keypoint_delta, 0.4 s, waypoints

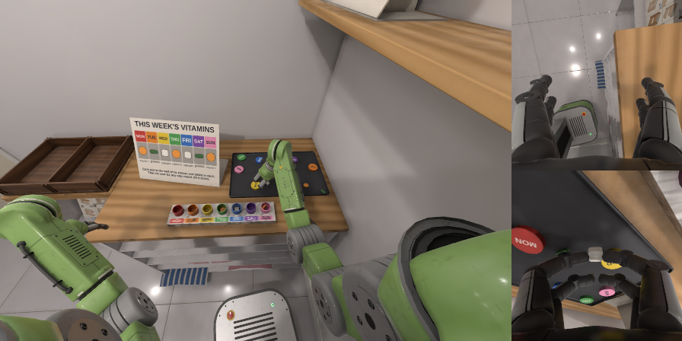R 39 657 499, -19 96 21, -73 0 -68, 16, tips 18 -17 130, 18 15 131, -18 10 129, -18 -11 129. L -560 586 170, -28 96 3, 10 0 100, 126, tips 18 74 147, 18 -74 147, -18 -74 147, -18 74 147. Base. Camera 699, 0 76 65, 100 0 0

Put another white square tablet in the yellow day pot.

R461462489478501482506501498t500502499i500496498m500499499r500500500 L500500499501499501499500502 B500500500
